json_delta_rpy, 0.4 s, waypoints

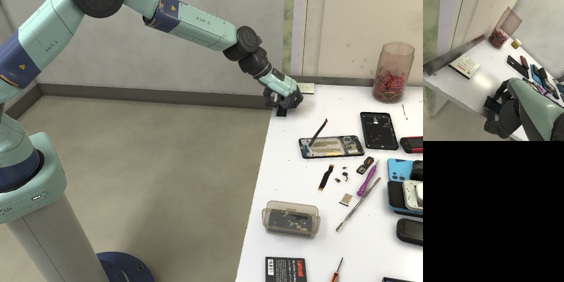R 198 723 -1, 0 1 -100, 71 70 0, 15, tips 17 26 107, 17 66 108, 6 45 63, -10 42 56, -22 42 51. Camera 879 143 619, -69 34 -63, 51 86 -9

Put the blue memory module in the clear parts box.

{"arm": {"position": {"x": 25.8, "y": -15.3, "z": 40.0}, "rotation": {"roll": -0.1, "pitch": 0.2, "yaw": -0.4}, "grip": 0.00, "thumb": {"thumb_x": -0.2, "thumb_y": 3.9, "thumb_z": -2.2}, "index": {"index_x": 1.1, "index_y": -6.3, "index_z": -3.4}, "middle": {"middle_x": 0.0, "middle_y": 0.0, "middle_z": -0.1}, "ring": {"ring_x": -0.8, "ring_y": -0.2, "ring_z": -0.3}, "little": {"little_x": 0.7, "little_y": -0.9, "little_z": 0.7}}}
